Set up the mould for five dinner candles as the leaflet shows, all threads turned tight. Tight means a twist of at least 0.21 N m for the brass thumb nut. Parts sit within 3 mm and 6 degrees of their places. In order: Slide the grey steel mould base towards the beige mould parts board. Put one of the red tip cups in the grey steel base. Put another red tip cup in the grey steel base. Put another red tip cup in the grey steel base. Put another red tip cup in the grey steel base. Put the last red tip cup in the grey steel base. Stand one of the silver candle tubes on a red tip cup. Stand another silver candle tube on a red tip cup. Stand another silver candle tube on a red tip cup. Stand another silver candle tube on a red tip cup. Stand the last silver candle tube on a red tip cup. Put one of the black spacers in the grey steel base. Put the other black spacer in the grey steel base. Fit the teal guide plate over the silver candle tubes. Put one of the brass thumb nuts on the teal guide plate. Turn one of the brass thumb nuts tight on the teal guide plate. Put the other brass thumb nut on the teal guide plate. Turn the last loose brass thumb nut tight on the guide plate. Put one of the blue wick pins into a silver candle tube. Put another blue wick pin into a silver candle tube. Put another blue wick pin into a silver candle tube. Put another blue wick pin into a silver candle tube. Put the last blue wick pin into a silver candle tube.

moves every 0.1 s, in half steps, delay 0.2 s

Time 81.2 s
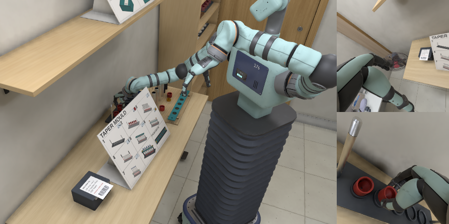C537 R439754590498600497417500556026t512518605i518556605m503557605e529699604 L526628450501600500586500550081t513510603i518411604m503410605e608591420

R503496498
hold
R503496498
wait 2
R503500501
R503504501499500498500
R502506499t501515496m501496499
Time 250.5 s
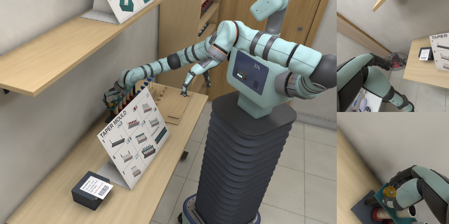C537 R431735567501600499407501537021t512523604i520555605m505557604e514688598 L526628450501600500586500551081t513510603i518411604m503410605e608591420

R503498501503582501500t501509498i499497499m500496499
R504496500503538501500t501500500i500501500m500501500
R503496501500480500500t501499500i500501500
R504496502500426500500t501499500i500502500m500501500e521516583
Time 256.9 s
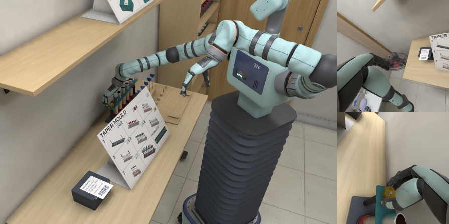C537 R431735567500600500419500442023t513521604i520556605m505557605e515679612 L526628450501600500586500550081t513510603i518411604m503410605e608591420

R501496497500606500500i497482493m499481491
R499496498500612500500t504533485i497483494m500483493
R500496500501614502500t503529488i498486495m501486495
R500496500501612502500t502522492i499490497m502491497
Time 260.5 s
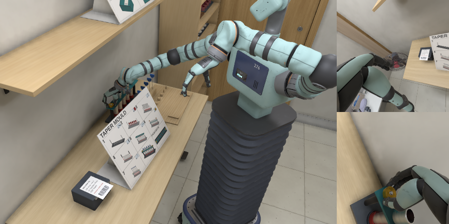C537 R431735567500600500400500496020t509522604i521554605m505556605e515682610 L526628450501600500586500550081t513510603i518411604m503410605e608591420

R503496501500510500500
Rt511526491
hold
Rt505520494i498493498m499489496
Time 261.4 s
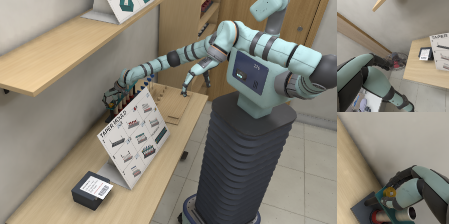C537 R431735566500600500400500506024t513520605i521555605m506558605e515683609 L526628450501600500586499550081t513510603i518411604m503410605e608591420

Rt499495500i500505500m500505500
Ri499506500m500503500
R502496499t500498500i499504500
Rt501500500
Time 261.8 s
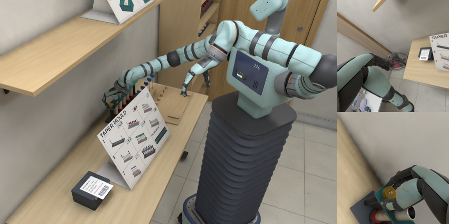C537 R431735567500600500400500506032t512517605i521560605m506562605e515683609 L526628451501600500586500550081t513510603i518411604m503410605e608591420

R502496499501496502500
R503498498500464500500
R503498498499428498500
R503498501500412500500m499500500
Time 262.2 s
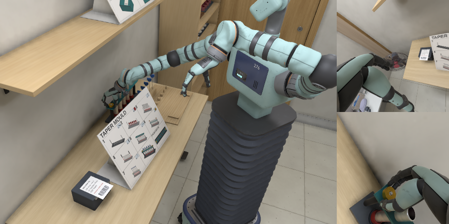C537 R431735566501600500401501487033t513516605i520561605m506562605e515682610 L526628450501600500586499550081t513510603i518411604m503410605e608591420

R501496502500414500500t500503500i500499500m499498500
R501496502498444501500t500506500i500496500m500496500
hold
Rt499500500i500496500m500496500
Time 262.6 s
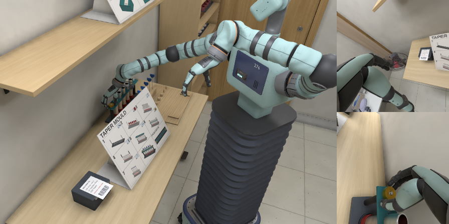C537 R431735567500600500419500442029t513518605i520560605m505560605e513677613 L526628451501600500586500550081t513510603i518411604m503410605e608591420

R503498498500500500500i500496500m500496500
R502498499i500496500m500496500
Rt501508499i500499500m500498500
Rt502524493i499492498m499492497
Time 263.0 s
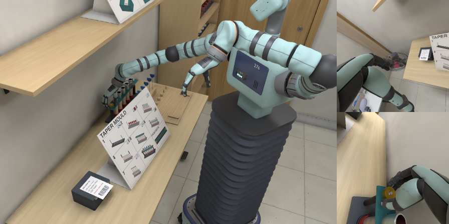C537 R431735567501600500420500440025t513518605i520556605m505556605e513677612 L526628450501600500586500550081t513510603i518411604m503410605e608591420

Rt504537484i498486494m499486493
Rt505540480i497482493m499483491
R502496499500502500500t504539480i497481492m499481490
R499496498500514500500m500481491
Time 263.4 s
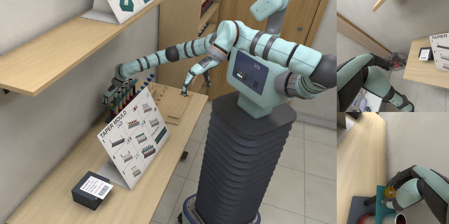C537 R431735567501600500420500440020t514522604i520554605m505555605e513677612 L526628451500600500586500550081t513510603i518411604m503410605e608591420

R498496501501528502500t503538481i498482493m501481491
R498496501501536502500t503537482i498484494m502482492
R498496501500538500500t503534484i498486495m499484493
R499496503500538500500t504531487i498489496m501486494
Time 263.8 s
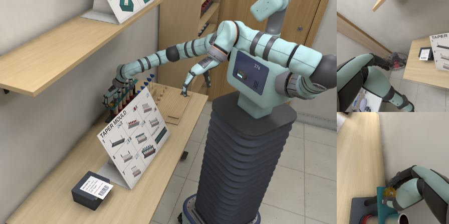C537 R431735566501600500411501455019t512522604i520552604m503555605e514677613 L526628450500600500586500550081t513510603i518411604m503410605e608591420

R498496504500538500500t505527489i498492497m501487494
R498496504498538501500t507524492i498493498m499488495
R498496504499538503500t508522493i498494498
R499496503501538502500t509521493i498495498
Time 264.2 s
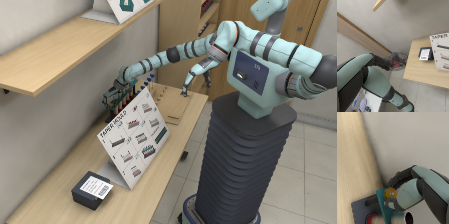C537 R431735566501600499401500485020t507522604i521552605m505556605e514679612 L526628450501600500586499550081t513510603i518411604m503410605e608591420

R501496502500536500500t510521494i498494498
R501496502500524500500t511524492i498492497m500488495
Rt511529489i497488496m500485494
Rt512531487m500484493
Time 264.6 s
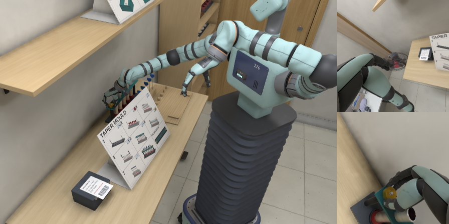C537 R431735567500600499400500505021t507521604i521553605m505556605e514681609 L526628450501600500586500550081t513510603i518411604m503410605e608591420

Rt513532487i497487496
Rt511526491i498490497m499487495
Rt504510498i499496499m499495498
Rt500499500i500500499m499500500
Rt500499500i500501500m500501500
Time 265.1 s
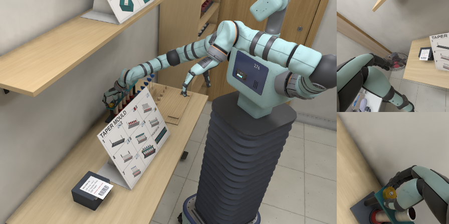C537 R431735567500600500400500505021t507521604i521553605m506556605e514681609 L526628450500600500586500550081t513510603i518411604m503410605e608591420

Rt501498500i500502500m500502500
Rt501499500i499502500m500503500
Rt501496500i499505500m500505500
Rt504497500i499506500
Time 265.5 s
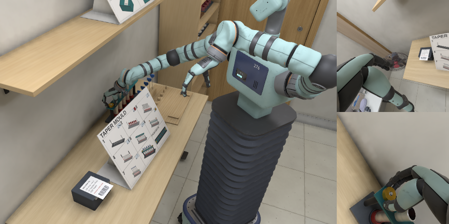C537 R431735567500600500400500506026t507518604i521555605m506558605e514681609 L526628450501600500586499550081t513510603i518411604m503410605e608591420

Rt505498500
Rt504500500m499501500
R502496499500496500500t503501500m499500500
R502496499500472500500
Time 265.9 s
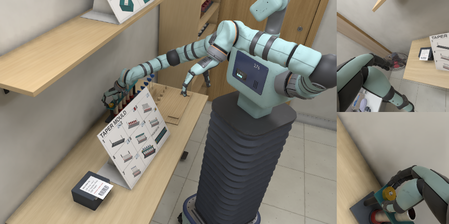C537 R431735567500600500400500506033t511516604i520561605m506562605e514681609 L526628450501600500586500550081t513510603i518411604m503410605e608591420

R504496500500442500500
R504496502500428500500
R504496502500430500500t500501500i500499500m500498500
R503496501498454501500t500504500i500496500m500495500
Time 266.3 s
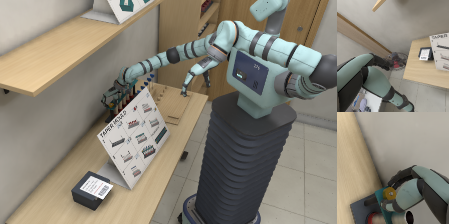C537 R431735567501600500405501469032t512517604i520561605m505562605e514678613 L526628450501600500586500550081t513510603i518411604m503410605e608591420

hold
Rt500504500i500496500m500495500
Rt500499500i500496500m500495500
R502496499i500496500
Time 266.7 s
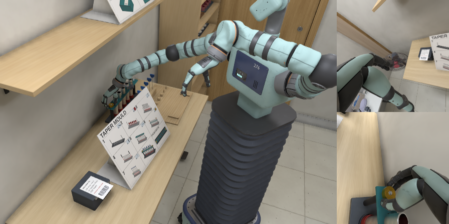C537 R431735567500600500413500451026t512519604i520557605m505557605e514676614 L526628450501600500586499550081t513510603i518411604m503410605e608591420

Rt500501500i500501500m501500500
Rt501516497i499496499m500495498
Rt503531490i498488496m499488495
Rt505540481i498482493m499482491
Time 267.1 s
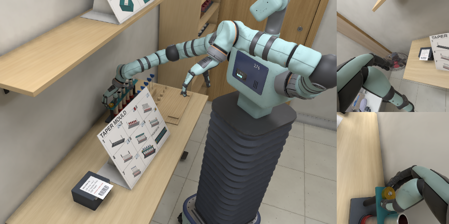C537 R431735567500600500413500451023t513519604i520555605m506555605e514676614 L526628450501600500586499550081t513510603i518411604m503410605e608591420

Ri498483493
R502496499500514500500t504538481i497481493m499480490
R501496497500528500500
R502496499500534500500t504536482i497482493
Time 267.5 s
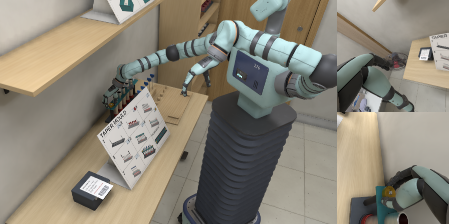C537 R431735567501600499411500455020t513522604i521554605m507555605e514677614 L526628451501600500586500550081t513510603i518411604m503410605e608591420

R502496499500536500500t505534485i498485495m497482492
R502496499501536502500t506527490i498489496m497486494
R503496501501536502500t507520494i498495498m498489496
R501496502500536500500t509517496i498496499m500491497
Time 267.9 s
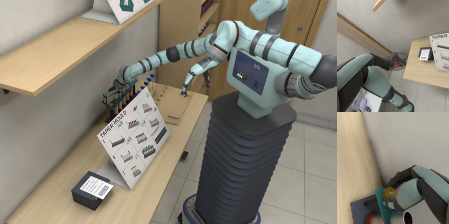C537 R431735567500600500402500480020t508521604i521552605m505555605e514678613 L526628450501600500586499550081t513510603i518411604m503410605e608591420

R501496502500538500500t509516496
R502496499500538500500t510518495i498494498m499490496
R503496498500534500500t510521494i498491497m499489496
R502496496501522502500t511525491i498489496m499487494
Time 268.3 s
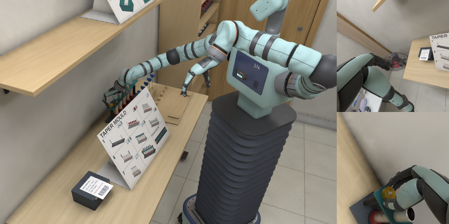C537 R431735567500600499400500508021t508521604i520554605m506555605e514681609 L526628451501600500586500550081t513510603i518411604m503410605e608591420

R501496495t511529489i498486495m499486494
R501496495500502500500t512530488
Ri497486495
Rt510524492i497488496m500490496
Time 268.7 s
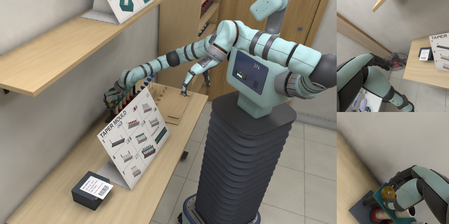C537 R431735568500600500402500518019t508522604i521554605m504553605e514682607 L526628451500600500586500550081t513510603i518411604m503410605e608591420

Rt504509498i499495499m501496499
Rt500499500i501500500m501501500
Ri501501500m500501500
Rt501499500i500502500m500502500
Rt502499500i500503500m500502500
Rt502496500i500506500m500506500
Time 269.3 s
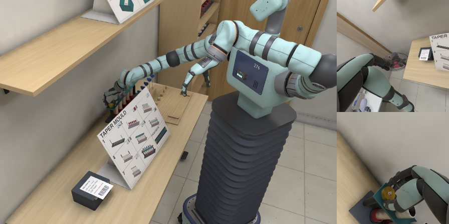C537 R430735567500600500402500518024t507519604i521555605m504555605e514682607 L526628451501600500586499550081t513510603i518411604m503410605e608591420

Rt505497500i499505500m500507499
Rt505498500m501506500
Rt504500500m501503500
R504496500500496500500t502501500i500501500m501500500
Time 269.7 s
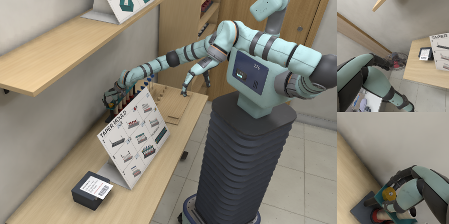C537 R431735567500600500402500518032t510516604i521560605m504561605e514682607 L526628450501600500586499551081t513510603i518411604m503410605e608591420

R504496500502472499500m500499500e498484517
R503496501502442499500
R503496501500428500500
R503496501498428501500t500501500i500498500m500498500
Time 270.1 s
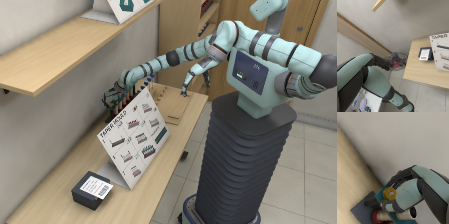C537 R431735567500600500400500503033t512516604i520561605m505562605e514679611 L526628450501600500586499550081t513510603i518411604m503410605e608591420

R503496501498454501500t500507500i500495500m500496500
Rt500509500m500496500
Rt500504500i500495500m500496500
R502496499t500498500i500495500m500496500
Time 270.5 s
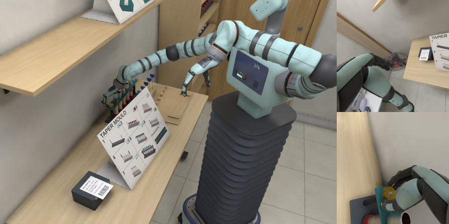C537 R431735567500600500407500462026t513519604i520558605m505558605e514676614 L526628451501600500586500550081t513510603i518411604m503410605e608591420

Rm500498500
Rt501515496i499495498m500495498
Rt503531489i498489496m500489495
Rt504537484i498487494m499486493
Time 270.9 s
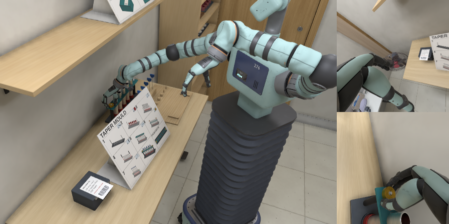C537 R431735567500600500407500462025t512518604i520554605m505556605e514676614 L526628450501600500586499550081t513510603i518411604m503410605e608591420

R502496499500512500500t505538482i497485494m499485493
R502496499500528500500t504538481i497483493m499484492
R501496497500536500500
R499496498500536500500
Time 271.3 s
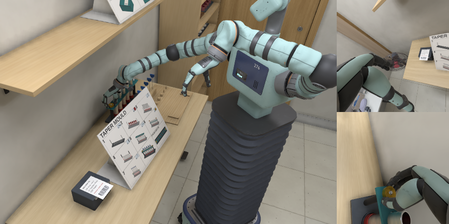C537 R431735567500600500405500468020t512522604i520554605m504555604e514677614 L526628451500600500586500550081t513510603i518411604m503410605e608591420

R500496500500536500500
R499496503501538502500t510535483i498486494m501485493
R499496503501538502500t512533485i498487495
R499494503500538500500t513532486i497488496m501486494
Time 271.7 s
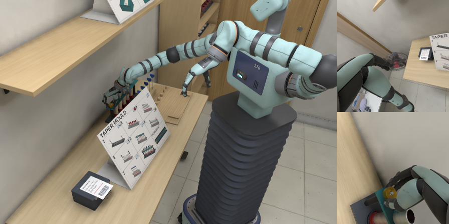C537 R431735566500600500400500499019t506523603i521552604m504556604e514679611 L526628450501600500586499550081t513510603i518411604m503410605e608591420

R501494502500538500500t514531487i496489496
R501496502501536502500t515530488
R501496502501524502500t515529488i497489496m499486494
Rt515528489
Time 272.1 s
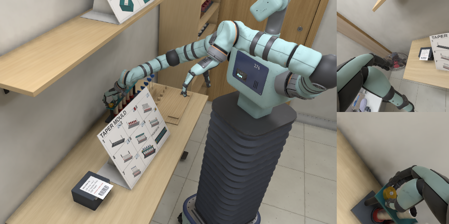C537 R431735566500600499403500523019t505523603i521553604m506556605e513682606 L526628450501600500586499550081t513510603i518411604m503410605e608591420

Rt516528489
Rt517528489m499487495
Rt514523493i498491497m499489496
Rt505509498i499496499m500496499
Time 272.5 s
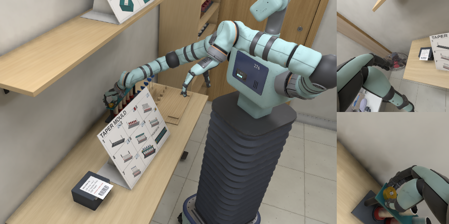C537 R431735567499600500404500529020t506523603i521553604m505556605e513682605 L526628450501600500586500550081t513510603i518411604m503410605e608591420

Rt497500500i500499500m501502501
Rt497499499i500500499m501503500
Rt498499500i500501500m500504500
Rt500499500i500502500m500503500
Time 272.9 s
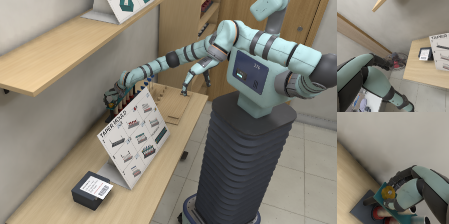C537 R431735567500600500404500530022t506521604i521555605m505556605e513682605 L526628451501600500586500550081t513510603i518411604m503410605e608591420

Rt502495500i500505500m500505500
Rt506495500i500505500
Rt507496500m500502500
Rt505499501i499503501
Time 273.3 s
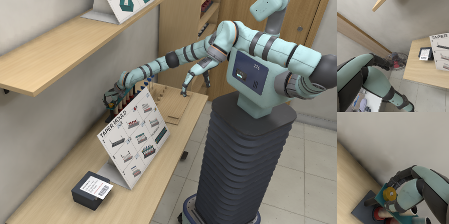C537 R431735567500600500405500530029t505518604i521558605m505561605e513682605 L526628450501600500586499550081t513510603i518411604m503410605e608591420

R502494499t503498501i499504501m500503501
R502480499i499504501
R504464500t501499500i500503500m500503500
R511446503501492497500
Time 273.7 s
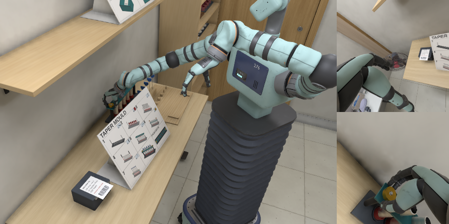C537 R431733567499600500405500530037t512514604i520564606m505564605e513682605 L526628450501600500586499550081t513510603i518411604m503410605e608591420

R522432506501484497500t501500500e502470538
R545430513500478500500
R569440520500472500500
R586456524500468500500
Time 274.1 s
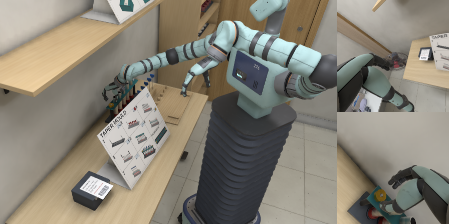C537 R434722568500600500402500522039t512514604i520565605m505565605e514676615 L525628450501600500586499550081t513510603i518411604m503410605e608591420

R594472526499466498500
R600486527499464498500
R600498525499464498500
R599510523501466497500
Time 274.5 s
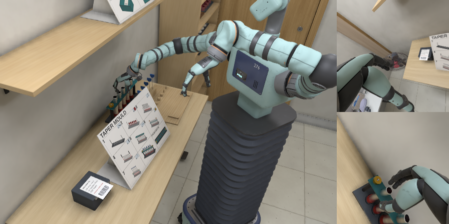C537 R452714573499600500400499497039t513514604i520565605m505565605e526668634 L526628451501600500586499550081t513510603i518411604m503410605e608591420

R598522524501466497500
R593536524499468498500
R588548523499470498500
R578560519499470498500
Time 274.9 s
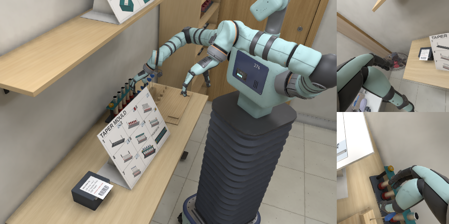C537 R473718579500600500404500471039t513514604i520565605m505565605e541660647 L526628450501600500586499550081t513510603i518411604m503410605e608591420

R567570516500472500500
R553580511502476499500
R539588507502478499500
R526588505500482500500
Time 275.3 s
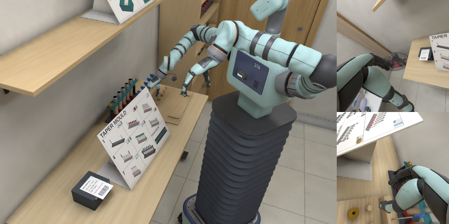C537 R489733583500600500413500451039t513514604i520565605m505565605e551664650 L526628451501600500586499550081t513510603i518411604m503410605e607591420

R515582503500488500500
R509564499500492500500
R506544499
R504522500
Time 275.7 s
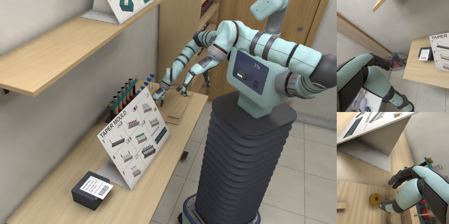C537 R494752584500600500419500441039t513514604i520565605m505565605e554673647 L526628451501600500586500550081t513510603i518411604m503410605e607591420

hold
R502496499
hold
hold
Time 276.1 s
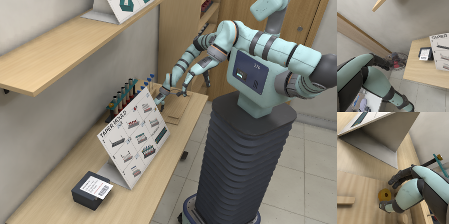C537 R495757584500600500420500440039t513514604i520565605m505565605e554675646 L526628451501600500586500550081t513510603i518411604m503410605e607591420

hold
R500496500
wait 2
R503504501
R504510500500502500500
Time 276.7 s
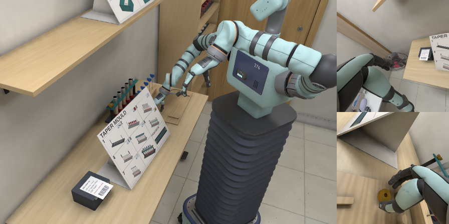C537 R494757584500600500420500440039t513514604i520565605m505565605e554675646 L526628451501600500586500550081t513510603i518411604m503410605e607591420

R504512500
R504510500t500503500i500497500m500498500
R503506498t500505500i500495500m500495500
R502502499t500505500i500495500
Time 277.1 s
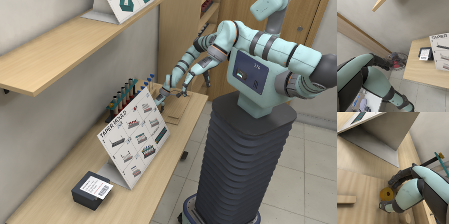C537 R495760584500600500419500441038t513514604i520565605m505565605e555678645 L526628451501600500586500550081t513510603i518411604m503410605e607591420

Rt500505500i500495500m500495500
Rt500504500i500495500m500495500
Rt500504500i500494500
Rt500504500i500494500m500495500
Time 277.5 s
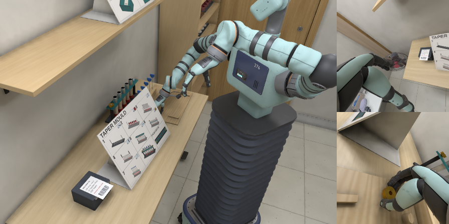C537 R495761584500600500419500441027t513519605i520558605m505559605e555678645 L526628451501600500586500550081t513510603i518411604m503410605e607591420

R502486499t500500499i500496500m500501500
R502472499t500506499i499498499m500498499
R503462501t501512497i499496498m500496498
R503458498
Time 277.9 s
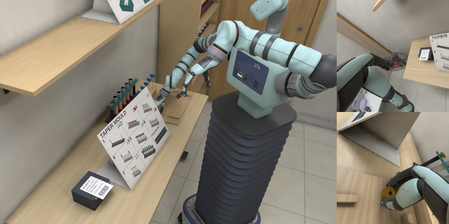C537 R495759584500600500419500441025t513519605i520555606m505557605e555677646 L526628451501600500586500550081t513510603i518411604m503410605e607591420

R503472498
R502488499t501512497i499494498m500495498
Rt501513497i499493498m500494498
hold
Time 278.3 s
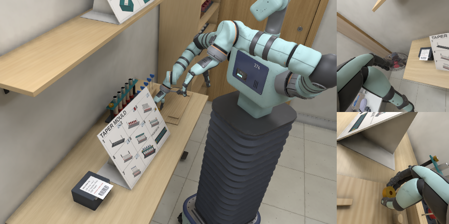C537 R495753584500600500419500441022t513521604i520556605m506557605e554673648 L526628451501600500586500550081t513510603i518411604m503410605e607591420

hold
R502496499e525526495
Re552554486
Re563566477
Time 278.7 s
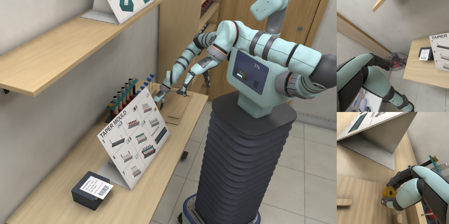C537 R494753584500600500419500441022t513521604i520555605m506557605e556675647 L526628451501600500586499550081t513510603i518411604m503410605e607591420

Re563572465
Re563576454
R502496499e561576439
Re556576425
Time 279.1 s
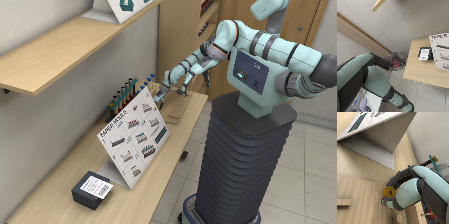C537 R495753584501600500419500441022t513521604i520555605m506557605e570691640 L526628451501600500586500550081t513510603i518411604m503410605e607591420

Re550572415
Re541568404
Re530558401
Re515534435
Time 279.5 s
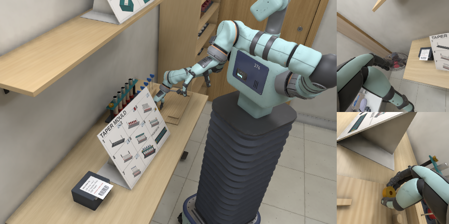C537 R495753584500600499419500441022t513522604i520555605m506557605e581707621 L526628451501600500586499550081t513510603i518411604m503410605e607591420

hold
hold
hold
R501472502
